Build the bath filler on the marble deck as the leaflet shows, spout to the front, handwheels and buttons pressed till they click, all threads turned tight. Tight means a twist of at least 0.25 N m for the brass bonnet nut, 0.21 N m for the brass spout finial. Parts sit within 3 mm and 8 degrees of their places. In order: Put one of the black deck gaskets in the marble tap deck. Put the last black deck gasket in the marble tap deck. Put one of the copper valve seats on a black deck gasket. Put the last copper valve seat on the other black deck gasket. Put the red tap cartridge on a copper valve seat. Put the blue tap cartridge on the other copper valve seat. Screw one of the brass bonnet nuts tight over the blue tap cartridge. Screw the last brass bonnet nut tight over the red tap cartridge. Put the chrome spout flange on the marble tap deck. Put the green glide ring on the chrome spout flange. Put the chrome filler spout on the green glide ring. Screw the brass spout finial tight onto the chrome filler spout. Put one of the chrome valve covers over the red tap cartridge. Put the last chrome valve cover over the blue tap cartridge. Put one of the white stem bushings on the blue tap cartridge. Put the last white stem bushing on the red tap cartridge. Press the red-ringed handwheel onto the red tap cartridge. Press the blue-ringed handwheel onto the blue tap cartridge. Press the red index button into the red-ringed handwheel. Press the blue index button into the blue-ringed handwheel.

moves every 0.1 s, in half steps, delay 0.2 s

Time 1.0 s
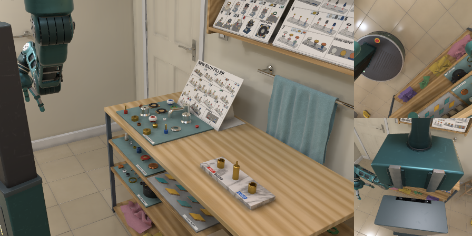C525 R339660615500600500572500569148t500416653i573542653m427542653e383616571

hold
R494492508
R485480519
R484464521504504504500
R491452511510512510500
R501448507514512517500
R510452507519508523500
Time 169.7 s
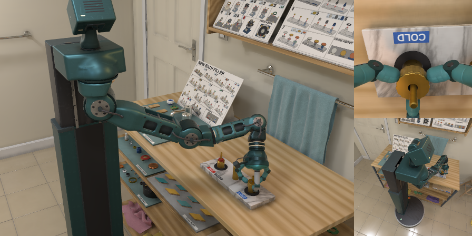C525 R578711546500600500495500600038t500472636i524514636m477513636e514658550

R499500499500384500500
R499500499500382500500t500500499
R499500499501384499500
R500500497500392497500t500500501i498499501m502499501
R500500497500430497500t500504500i495497498m504497498
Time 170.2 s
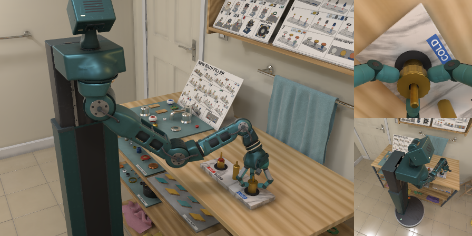C525 R578711546499600500413499550039t500472635i525515636m477513636e503676546

R499500499500480500500t500511496i486492492m514492492
R499502499501542501500t500517491i479488485m521488484
R500500500501590501500t500516490i478487484m522487483
R500500500500614500500i479488485m521488484
R500500500499616501500t500515491i480488486m520488485
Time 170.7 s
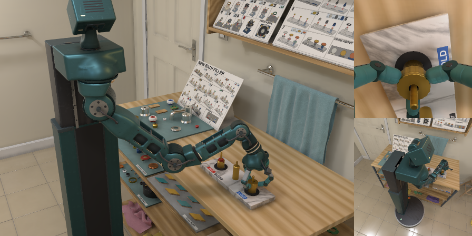C525 R578711546500600500405500531034t500475635i523513635m479512635e500679542

R500500500499616501500t500514492i481489487m519489486
R499500501499616501500t500513492i482490488m518490487
R499498501500606500500t500512493i483490489m517490488
R499498501500594500500i484491490m516491489
R499498501500574500500t500507496i490494495m510494494
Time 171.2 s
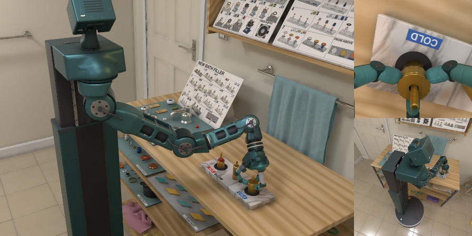C525 R578711546500600500477500597034t500475635i523513635m479512636e509667549

R499500501500542500500t500501499i498499499m502499499
R499500501501500501500t500499500i501500500m499500500
R499500501501456501500t500498500i501501500m499501500
R499500501500426500500t500498500i501501500m499501500
R500500500500408500500
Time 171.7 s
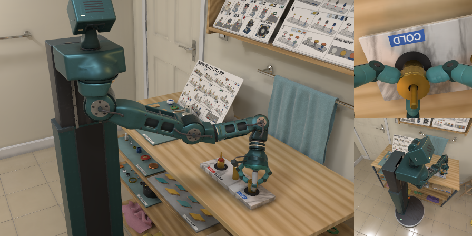C525 R578711546500600500513500599037t500473635i524514636m478513636e516653550

R500500500500394500500
R499500499500386500500
R499500499501384499500i499500500
R499500499501384499500
R500500497500384500500t500501501i500500501
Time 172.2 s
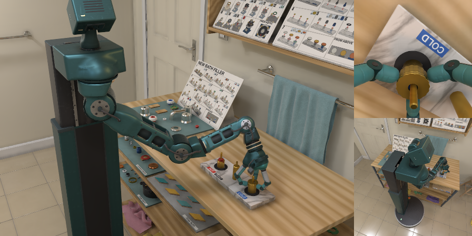C525 R578711546499600500431499573039t500472635i525514636m477513636e506672548

R501500499499412499500
R501500499500458497500t500508497i490494495m510494495
R499500499501518499500t500514492i481489487m519489487
R499500499501574501500t500517489i477487482m523487482
R500500500501606501500t500515491i479488484m522487483
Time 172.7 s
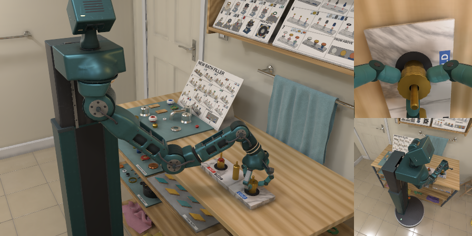C525 R578711546500600500401500512035t500475635i523514636m478512635e500680541

R500498500500616500500i479488485m521488484
R499498501499618501500t500514492i480488486m521488485
R499498501499618501500t500513492i481489486m520489485
R499498501499610501500t500512493i482490488m519489487
R499498501499598501500m518490487
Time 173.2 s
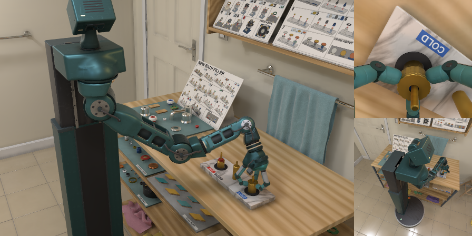C525 R578711546500600501451499587034t500475635i523513635m479512635e506672547

R500498503499586501500t500511494i484491489m517490488
R499498501500556500500i484491490m516491489
R499498501500524500500t500510494
Ri485492491
Rt500509495m515491490
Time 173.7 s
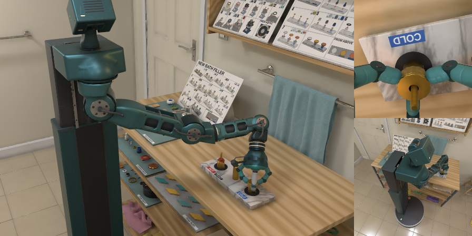C525 R578711545501600500520500598034t500475635i523513635m479512635e516653550

Rt500508496i488493493m512493492
Rt500503499i495497498m505497498
R500498503500494500500t500499500i500500501m500500501
R500500503500468500500i501501500m499501500
R500500503500436500500t500498499i501501499m498501499
R499500501500414500500t500499499i501501499
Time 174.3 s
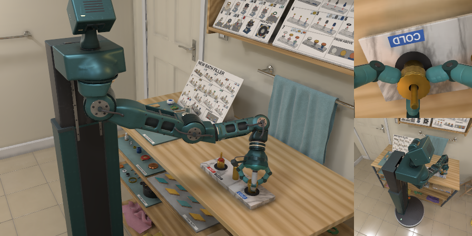C525 R578711545500600500517500598036t500474636i524514637m478513636e517652550

R499500501500398500500
R499502499500390500500
R499502499500384500500
R499500499500382500500i499500500
R499500499500384500500
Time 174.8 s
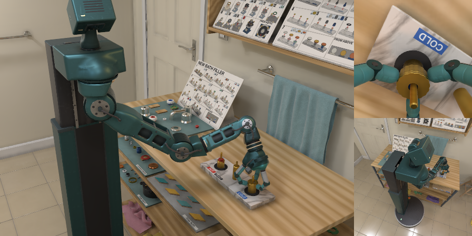C525 R578711546500600500438500578040t500472635i525515636m476514635e506671548

R500500497499398499500t500500501i500500501m502499501
R500500497500440497500t500505499i494497497m505497498
R500500497501492499500t500512495i485491491m514492492
R499500499501554501500t500516491i479488485m520489485
R500500500501596501500t500511494i484491490m516491489
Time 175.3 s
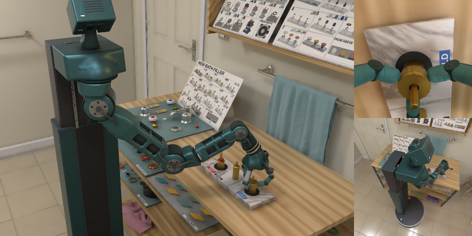C525 R578711546501600500401501511036t500474635i524514636m478513635e500680541

R500498500500614500500m515491490
R499498501500618500500t500512494i482490489m518490488
R499498501499620501500t500514492i480489486m520489485
R499498501499616501500
R499498501499604501500i481489487m519489486
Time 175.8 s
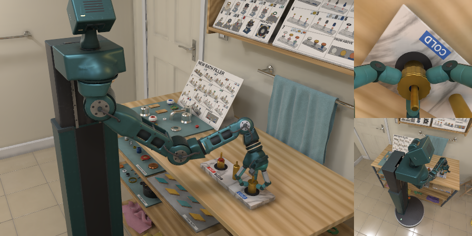C525 R578711546500600501444499583034t500475635i523513635m479512635e505674547

R500498503500592500500t500513493i482490488m518490487
R499498501500568500500t500507496i490494494m510494494
R499498501499536501500t500500499i499500500m501500500
R500500503500492503500t500499500i501500500m499500500
R500500503501450501500t500498500i501501500m499501500
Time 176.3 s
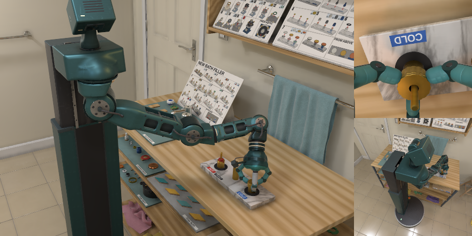C525 R578711545501600500518500598034t500475635i523513635m478512635e516655550

R499500501501424499500t500499500m499501500
R499500501500404500500i501500500
R499500501500392500500
R499500499500384500500
R497500497499384499500t500501499
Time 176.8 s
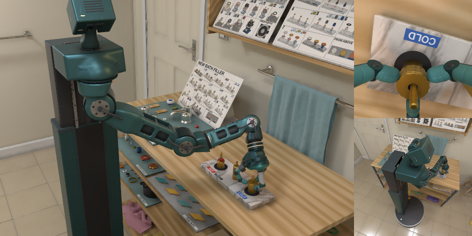C525 R578711546500600500462499593039t500472635i525514636m477513636e510666549

R499500499499384499500
R499500499500388500500t500500501i499500501m501500501
R500500497500422500500i497498501m502499501
Rt500501501i498499500m501499500
R499502499500530500500t500508496i489494493m511494493
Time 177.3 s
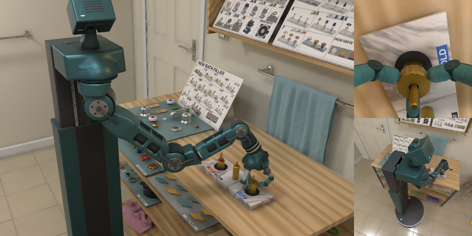C525 R578711546500600500402500518039t500472635i525515636m477513636e501679543

R500502500501582501500t500515492i481489486m519489486
R501500501500610500500t500517489i479488483m523487482
R500498500500616500500t500516491i480488485m521488484
R500498500499618499500i480488486
R501498501500618500500t500515491i481489486m520488485
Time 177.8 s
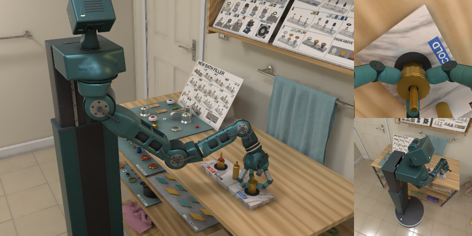C525 R578711546500600500422500563034t500475635i522513635m478512635e502677545

R500498500499608501500t500514492i481489487m520489486
R501498501499596501500t500513492i482490488m519489486
R501498501500580500500t500509495i487493493m514492492
R500498500500548500500t500503498i496498498m504497498
R501498501500510500500t500499500i500500501m499500500
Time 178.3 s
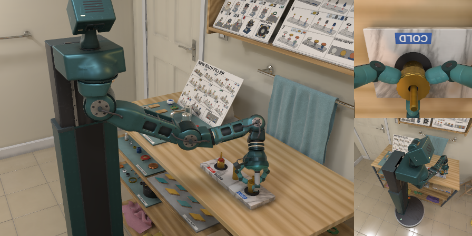C525 R578711545500600500506500600034t500475635i522513635m478512635e513659550

R501498501501466501500t500498500i501501500
R499500501501432501500t500498500i501501500m498501500
R499502501500410500500
R499502501500396500500i500500499
R499500499500386500500
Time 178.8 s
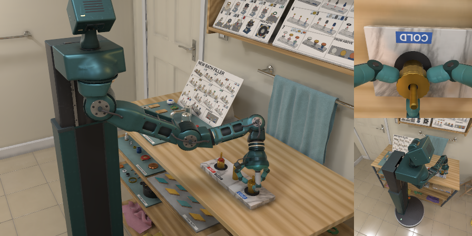C525 R578711546500600500488500599038t500472635i524514636m477513636e513660550

R499500499500384500500
R499500499500384500500
R500500497501384499500
R500500497501404499500t500500501i501501501m503498500
R500500497501448499500t500506498i493496497m508496496
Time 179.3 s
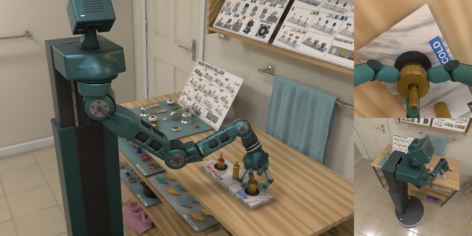C525 R578711546499600500410499543040t500472635i525514635m476514636e502677545

R500500500500506500500t500513494i484491491m516491490
R499500499500564500500t500518490i477487484m522487483
R500500500500602500500t500513493i482490489m518490488
R500500500500616500500t500511494i484491490m516491489
R499500501500618500500t500513493i482490489m518490488
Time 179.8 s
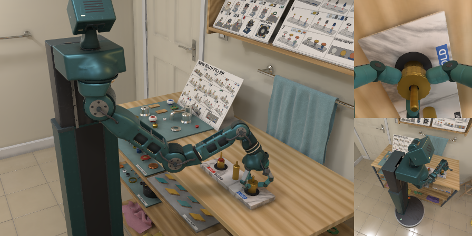C525 R578711546500600500408500538034t500475635i523513634m478512635e501679543

R499500501499618501500t500514492i481489487m520489486
R499500501499612501500m520489485
R499498501499600501500m519489486
R500500503500592500500t500513492i482490488m518489487
R499498501500564500500
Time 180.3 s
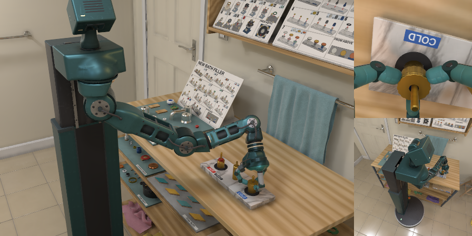C525 R578711545500600500483500599034t500475635i523513635m479512635e510666549

R499498501500530500500t500513493i482490489m518490488
Rt500512493i483491489m517490488
Rt500508495i487493493m513493492
Ri488494493
Rt500504498i494497497m506497497
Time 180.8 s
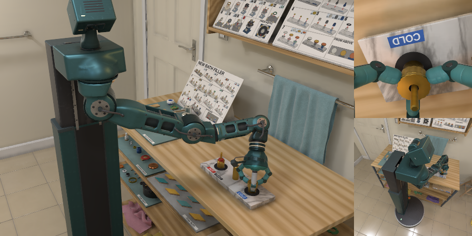C525 R578711545500600500521500598034t500475635i523513635m479512635e516652550

R500500503500498500500t500499500i499500500m501500500
R500500503500474500500i501500500m499500500
R500500503500442500500t500499500i501501500m499501500
R499500501500418500500t500499500i501501500m499501500
R500500500500402500500
R499502499500390500500t500500499
R497502497500386500500
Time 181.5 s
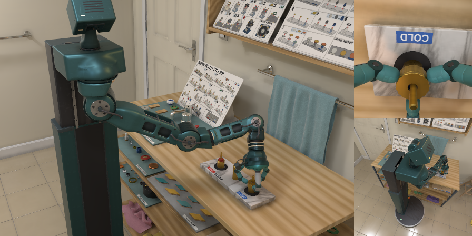C525 R578711546500600500486500599038t500472636i525514635m477513636e511663550

R499500499500384500500
R499500499499384499500i499500500
R500500497499392499500t500503501i499499501m502499501
R500500497500430500500t500503500i497498499m503498499
R501500499501480499500t500510496i488493493m513493492
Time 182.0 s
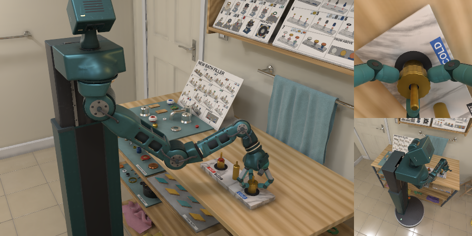C525 R578711546500600500409500541039t500472635i525514635m477513636e501678544

R499500499500542500500t500515492i480488486m520488485
R500500500500590500500t500516490i478488484m522487482
R500498500500614500500t500514492i481489488m520489486
R499498501500618500500t500515491i480488486m521488484
R499498501500618500500
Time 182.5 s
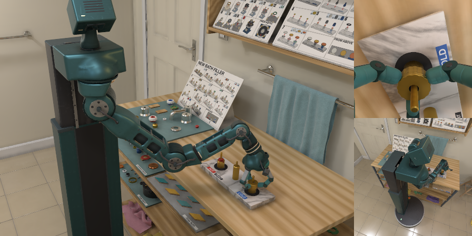C525 R578711546500600500408500540034t500475635i523513635m478512635e501678544

R499498501500616500500t500514491i481489487m520488485
R499498501499606501500t500513492i482490488m519489486
R500498503499596501500i483490489m518489487
R500498503500576500500t500508496i489494494m512493493
R499498501500542500500t500501499i498499499m502499499
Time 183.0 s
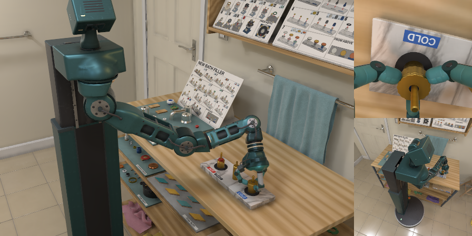C525 R578711545500600500485500599034t500475635i523513635m478512635e511663549

R500498503501500501500t500499500i501500500m499500500
R500500503501458501500t500498500m499501500
R499500501500428500500i501501500m499501500
R497500500500408500500
R500500500500394500500
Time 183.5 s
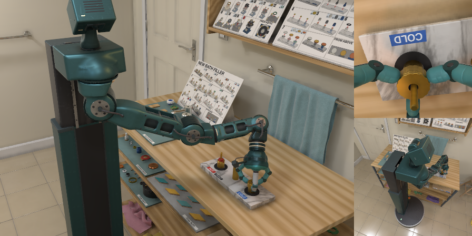C525 R578711546500600500507500600037t500473636i524514635m478513636e515656550

R500502500500386500500t500500499
R499500499500384500500i499499500
R499500499500382500500
R500500497500384500500t500500501i501500501m500500501
R500500497500412497500i500500501m501500500
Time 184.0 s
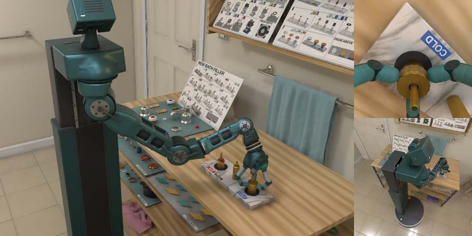C525 R578711546499600500424499565039t500472635i525514635m477513636e504675546

R500500497500458497500t500508497i490494495m510494494
R499502499500518500500t500515493i481489488m519489487
R500500500501574501500t500517490i478487483m523487482
R500498500501606501500t500512494i483490489m518490488
R500498500500618500500t500511494i484491490m517490489
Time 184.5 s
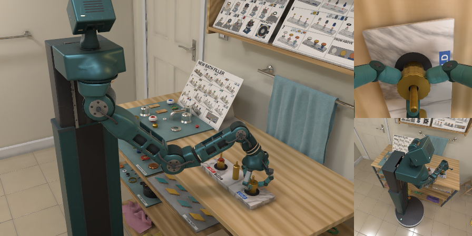C525 R578712546500600500401500517034t500475635i523513635m478512635e500680542

R499498501500618500500t500513493i482490488m518489487
R499498501499618501500t500514492i481489486m520489485
R499498501499610501500i481489487
R500498503499598501500t500513493i482490488m519489487
R500498503500586500500t500510494i486492491m515491490
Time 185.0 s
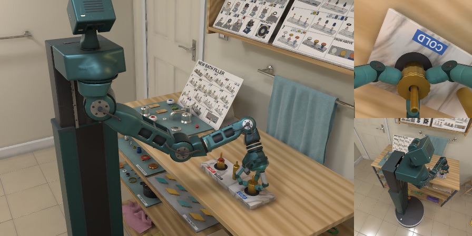C525 R578712545500600501461499592034t500475635i523513635m479512635e508669548

R499498501500556500500t500504498i494497497m506496497
R500498503501518501500t500499500i500500501m500500501
R500498503501472501500i501501500m499501500
R499498501501436501500t500498500i501501500m498501500
R497502500500414500500
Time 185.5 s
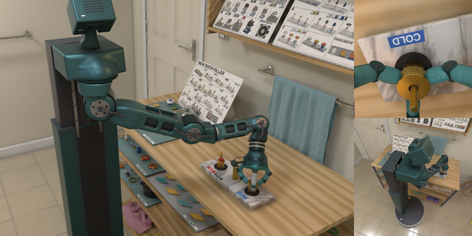C525 R578711545500600500519500598035t500474635i523513636m478512636e516653550

R500500500500400500500
R500502500500390500500t500500499
R499500499500384500500
R499500499500382500500
R500500497500382497500
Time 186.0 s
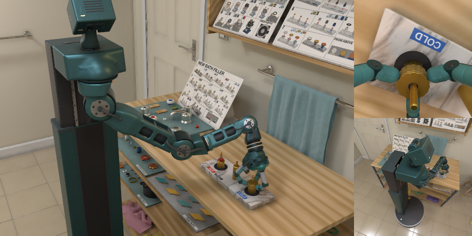C525 R578711546499600501447499585039t500472635i525514636m477514636e506671548

R500500497500396497500t500500502i501500501m503498501
R500500497501440499500t500505499i494496497m506496497
R500500500500494500500t500512495i485491491m515491490
R499502499500554500500t500517490i477487483m522487482
R500500500500594500500t500513493i480489487m519489486
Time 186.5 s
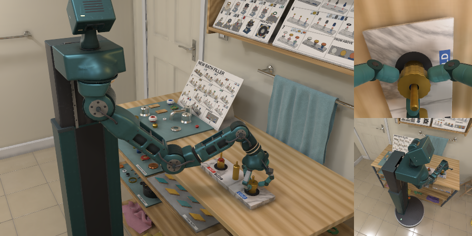C525 R578711546500600500401500512038t500473636i525514636m478513637e500680541

R500500500501614501500
R500500500501618501500t500515491i479488485m521488484
R499500501499618501500t500514492i479488486m520489485
R499500501499614501500i480489487m519489486
R499498501499602501500t500513493i481489488m518490487
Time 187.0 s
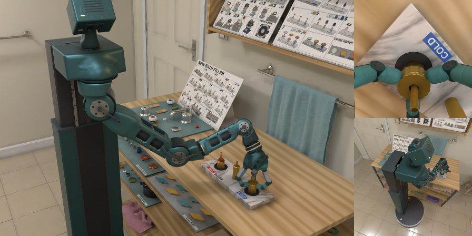C525 R578711546500600501436500577034t500475635i523513635m479512635e505674547

R500500503501594501500t500512493i482490488
R499498501501570501500t500511494i483490489m516491489
R499498501500536500500
Ri484491490
Rt500510494m515491490
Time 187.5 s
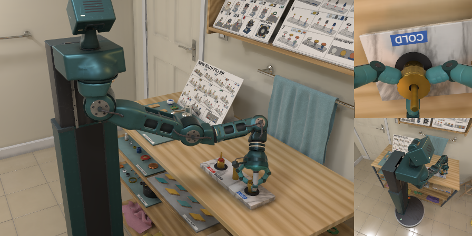C525 R578711545500600500516500599034t500475635i523513635m479512635e516653550

hold
Rt500505498i492495496m508495496
Rt500500501i499500500m501500500
R500500503501480499500t500499500i501500500m499500500
R499500501501448499500t500498500i501501500m499501500
R499500501500422500500t500498499i501501499m498501499
R500500500500406500500
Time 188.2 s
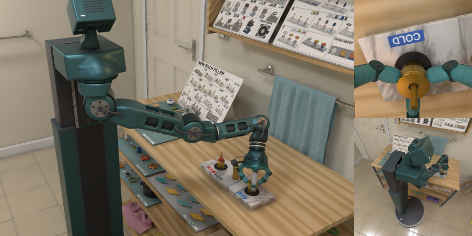C525 R578711546500600500516500599036t500473636i524514636m478513636e516653550

R500500500500392500500
R497502497500386500500
R497500497500384500500i499500500
R499500499500384500500
R500500497499386499500
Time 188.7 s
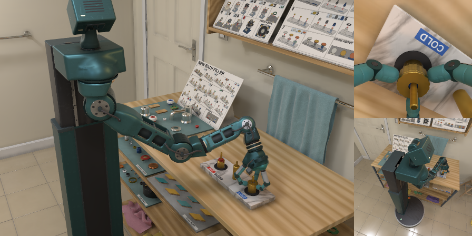C525 R578711546500600500436499577040t500471635i525515635m476514635e505673547

R501500499500422497500m499501500
R501500499501466499500
hold
Rt500501501i501501501m500500501
R500500500500500500500t500505501m503498501
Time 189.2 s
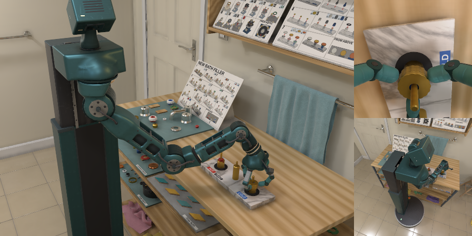C525 R578711546500600500401500511040t500471635i525514635m476514635e500680541

hold
Rm504498500
Rt500500499i497498499m503498498
Rt500508495i486492493m513493492
Rt500515490i478487485m521488484
Rt500518488i477486482m523486481
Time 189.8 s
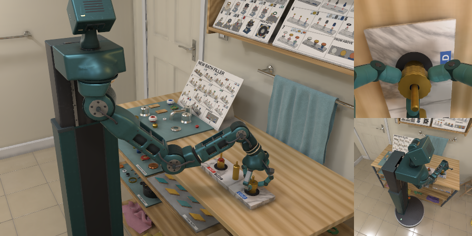C525 R578711546500600500401500510037t500475636i525514636m478513636e500680541

R499498499500504500500t500514491i482489487m519489486
R499498499500538500500i481489487
R499498499500582500500t500516490i479488485m522487483
R497498500500610500500t500518488i477486482m524486480
R499500501499618501500
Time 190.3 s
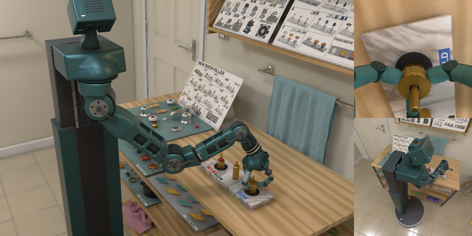C525 R578711546500600500404500527034t500476635i523513635m479512636e500680542

R499500501499620501500m523486481
R497500500499620501500
R499498501500612500500
R499498501500600500500
R499498501500584500500t500513492i483490489m517490488
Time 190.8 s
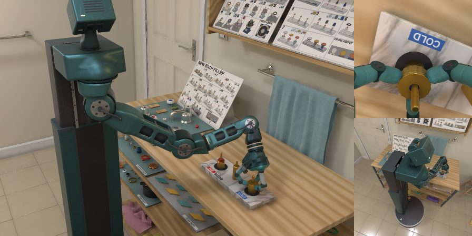C525 R578712545500600500472500596034t500476636i524514635m479512635e508668549

R497498503499552501500t500504498i494496498m505497498
R497498503499514501500t500499500i499500500m499500500
R497498503501468501500t500498500i501501500
R499500501501434501500i502501500m498501500
R499500501500414500500t500499499
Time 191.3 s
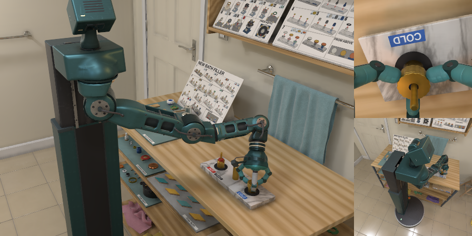C525 R578711545500600499515500599036t500474637i524514636m478513636e516652550

R499500501500408500500t500499499m499501500
R499500499500434500500
Ri499500500
R501500499499494499500
Rt500502500m501499500
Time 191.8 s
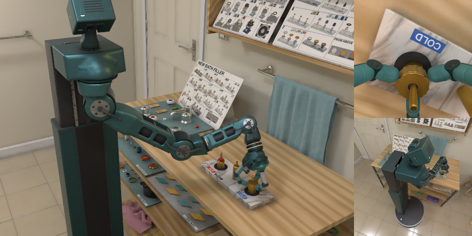C525 R578711546500600500452500588040t500471636i526515636m477514636e507670548

Rt500505501i496498501m504498501
hold
Rt500499500i501500500m504498500
Rt500505497i492495495m508495495
Rt500513492i482490487m517490487
